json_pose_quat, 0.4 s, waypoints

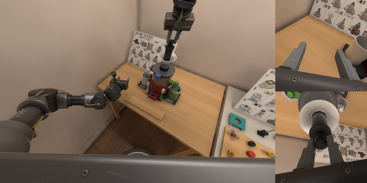R 640 -162 415, 26 -2 -96, 8 100 0, 25. L 627 111 147, 91 -15 -40, -16 -99 1, 60. Base. Head 1 53. Camera 124 1 668, 60 1 -80, 2 -100 0
{"right": {"position": [0.640, -0.162, 0.415], "rotation": [0.134, 0.038, 0.990, -0.006], "gripper": 0.025}, "left": {"position": [0.627, 0.111, 0.147], "rotation": [0.048, 0.833, -0.067, 0.547], "gripper": 0.060}, "base": [0.000, 0.000, 0.000], "head": [0.018, 0.930]}

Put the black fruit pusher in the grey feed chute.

{"right": {"position": [0.640, -0.162, 0.389], "gripper": 0.016}}
